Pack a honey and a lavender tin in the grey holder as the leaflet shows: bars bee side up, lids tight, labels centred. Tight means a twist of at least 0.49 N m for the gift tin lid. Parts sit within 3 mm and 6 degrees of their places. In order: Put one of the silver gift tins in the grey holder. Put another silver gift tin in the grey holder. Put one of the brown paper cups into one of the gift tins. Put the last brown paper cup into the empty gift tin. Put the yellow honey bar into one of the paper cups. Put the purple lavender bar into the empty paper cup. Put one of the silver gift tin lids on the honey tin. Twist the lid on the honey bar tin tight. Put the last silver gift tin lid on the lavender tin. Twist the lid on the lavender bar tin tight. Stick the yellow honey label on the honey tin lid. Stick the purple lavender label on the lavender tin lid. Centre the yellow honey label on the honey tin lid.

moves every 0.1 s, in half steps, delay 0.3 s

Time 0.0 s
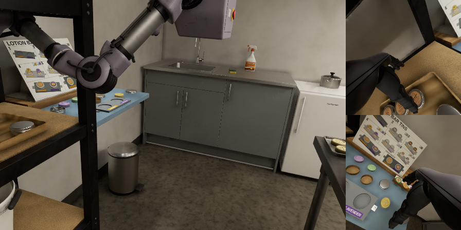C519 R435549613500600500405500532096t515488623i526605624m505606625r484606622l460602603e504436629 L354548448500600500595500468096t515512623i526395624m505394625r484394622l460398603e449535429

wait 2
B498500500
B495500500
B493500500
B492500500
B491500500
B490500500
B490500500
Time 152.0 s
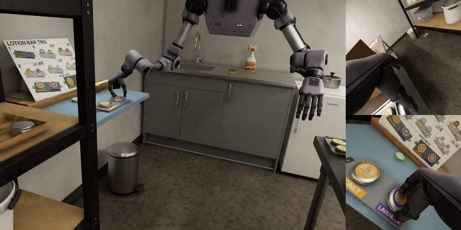C519 R430594590508600498403508523042t511503624i522559625m505561625r489540566l473538560e501551651 L630570488500600500543500590096t515512623i526395624m505394625r484394622l460398603e678538580

Ri500501500
hold
R503498500500500500500i500500501
R503490500i500500501
R503482497500500497500
R498476488t500501501
R491474474t500502501
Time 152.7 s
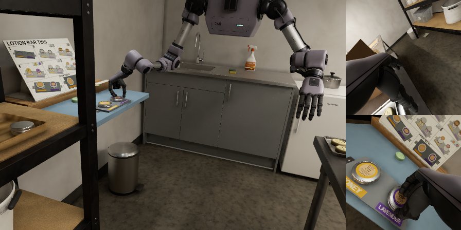C519 R430593590508600498403508523037t512509624i522561625m505560625r489540566l473538560e501551651 L630570488500600500543500590096t515512623i526395624m505394625r484394622l460398603e678538580

R484482450
R479492429t500502500
R478500416
R480502417
R481504422
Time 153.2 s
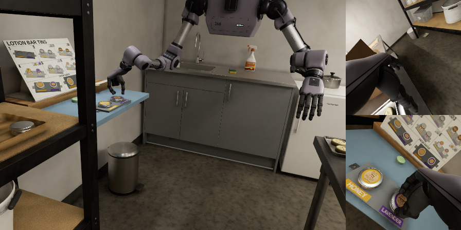C519 R428588583509600498403509523035t512510625i522560625m505560625r489540566l473538560e498549640 L630570488500600500543500590096t515512623i526395624m505394625r484394622l460398603e678538580

R481506432
R488518455
R495530478
R500528494
R500518500
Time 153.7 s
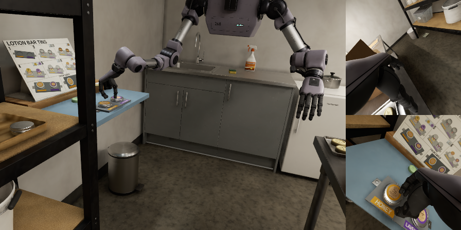C519 R423589564509600498403510523034t512511624i522560625m505560625r489540566l473538560e497542622 L630570488500600500543500590096t515512623i526395624m505394625r484394622l460398603e678538580

R500510500
R501510502i500501500
R503510500500500500500
Ri500503501m500501501
hold
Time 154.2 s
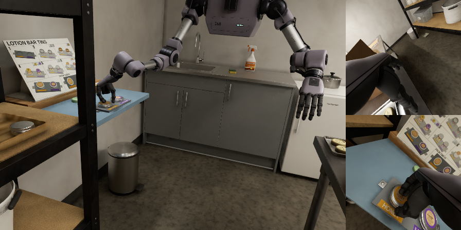C519 R422594562509600498403509523033t512511624i521558624m505560624r489540566l473538560e497540619 L630570488500600500543500590096t515512623i526395624m505394625r484394622l460398603e678538580

hold
R504498502i500502501
R504486502i500501500m500501500
R501470502i500499499m500499499
R500454503t501499500i501507500m500506500
R505440512501500502500t502497500i501516501m500514501
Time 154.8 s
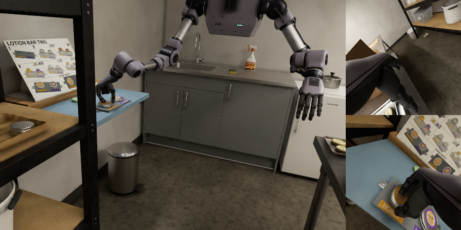C519 R423594561509600498403509523033t512511624i522559625m505560625r489540566l473538560e497541619 L630570488500600500543500590096t515512623i526395624m505394625r484394622l460398603e678538580

R514430522501500504500t502494500i502520502m500519501
R525432542502500509500t502492500i502518501m500517500
R536442558505500512500t501490500i501514500m500514500
R541452567505500515500t501489500i501512500m500512500
R542458564505500515500t500489500i501512500m500512500
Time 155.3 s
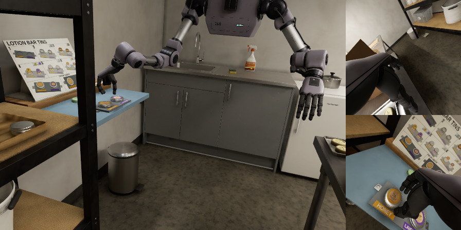C519 R424581564507600498403507523048t514509624i523572625m505572625r489540566l473538560e497542622 L630570488500600500543500590096t515512623i526395624m505394625r484394622l460398603e678538580

R532468549505500512500t500490499i501511500m500512500
R521478534t500492498i501509500m500512500
R510490518503500503500i501509500m500511500
R505496509i501507500m500510500
Rt500499500i501506499m500506500
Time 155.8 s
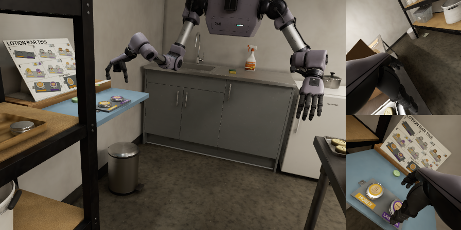C519 R433568579494600501403494523086t515492624i525593626m505593625r489540566l473538560e504550636 L630570488500600500543500590096t515512623i526395624m505394625r484394622l460398603e678538580

hold
hold
hold
hold
hold
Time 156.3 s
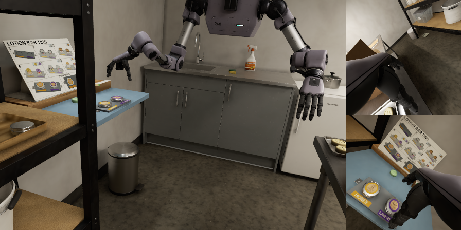C519 R434566582492600502403492523096t515487623i526605625m505606625r489540566l473538560e505551637 L630570488500600500543500590096t515512623i526395624m505394625r484394622l460398603e678538580

hold
hold
hold
hold
hold
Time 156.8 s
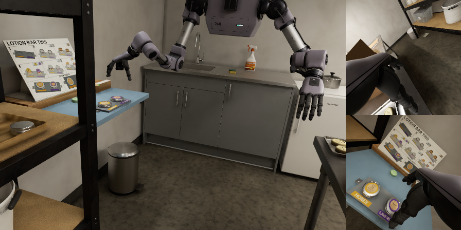C519 R434566582493600502403492523096t515488623i526605625m505606625r489540566l473538560e505551637 L630570488500600500543500590096t515512623i526395624m505394625r484394622l460398603e678538580

hold
hold
hold
hold
hold
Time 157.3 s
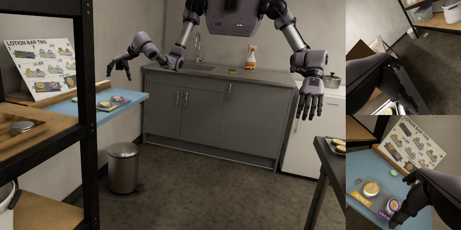C519 R434566582493600502403492523096t515488623i526605625m505606625r489540566l473538560e505551637 L630570488500600500543500590096t515512623i526395624m505394625r484394622l460398603e678538580

done
